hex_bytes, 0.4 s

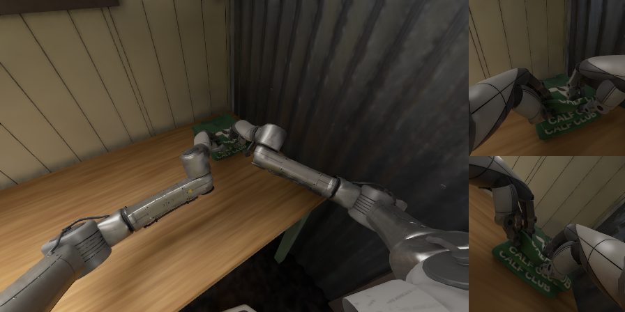R 2 528 622, -23 90 38, -55 -44 71, 13, tips 16 35 135, 25 65 136, 6 64 136, -11 64 131. L -69 524 594, 41 75 52, 44 34 -83, 13, tips 16 -35 135, 25 -64 136, 7 -65 136, -11 -65 131. Base. Head -14 45. Camera 594, 0 71 71, 100 0 0

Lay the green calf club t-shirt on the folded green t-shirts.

8047E37FD8697FB809DCD8058037F68008178007FA8198007FF81B7FE80481A8007DD7F67E8DB58008008007FF7DB8067FE7DB8078007ED7FF800800800800800
